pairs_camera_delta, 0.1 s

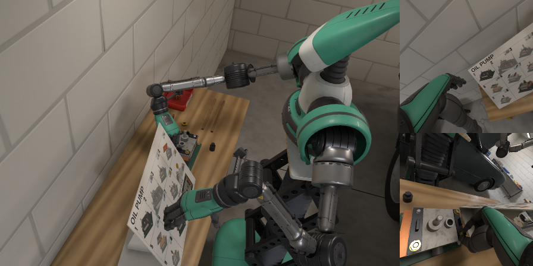R -112 45 1492, -9 76 65, 58 56 -58, 1, tips 16 36 124, 16 59 125, 7 45 63, -10 43 56, -22 42 51. L -16 216 942, -11 74 67, 99 14 0, 96, tips 15 12 123, 21 -106 124, 4 -106 125, -13 -107 122, -28 -104 102. Base. Camera 1132, 11 -74 -67

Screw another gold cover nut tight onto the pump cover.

R: position x=+2 y=+2 z=+2 rotation rx=-0.8 ry=+19.2 rz=+18.3 grip=-1 thumb thumb_x=+2 thumb_y=+16 thumb_z=-6 index index_x=+3 index_y=-18 index_z=-7 middle middle_x=+0 middle_y=+0 middle_z=+0 ring ring_x=+0 ring_y=-1 ring_z=+0 little little_x=+0 little_y=+0 little_z=+0 | L: position x=+0 y=+0 z=+0 | base forward=+0 left=+0 turn_left=+0.0
